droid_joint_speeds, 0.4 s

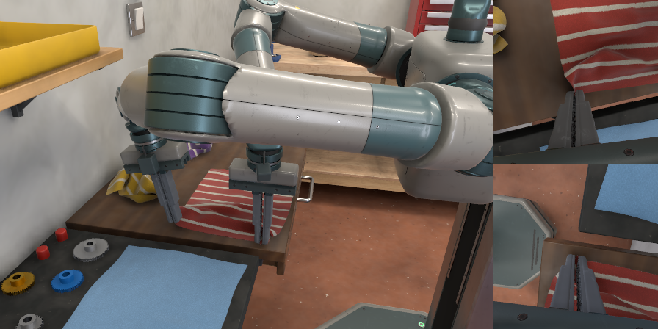R joints 108 -12 -110 103 -77 64 19, 403 180 824, 0 0 -100, 100 0 0, 5. L joints 105 30 -115 92 113 -79 -35, 599 172 842, -21 0 -98, -98 0 21, 2. Torso joints 595. Base. Camera 297 859 1333, 18 -88 -45, -98 -20 1

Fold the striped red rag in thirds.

[0.00, 0.01, 0.01, 0.00, 0.01, 0.01, -0.02, 1.00, 0.01, 0.00, 0.00, 0.01, 0.00, 0.01, 0.05, 1.00, 0.000, 0.000, 0.000, 0.000]
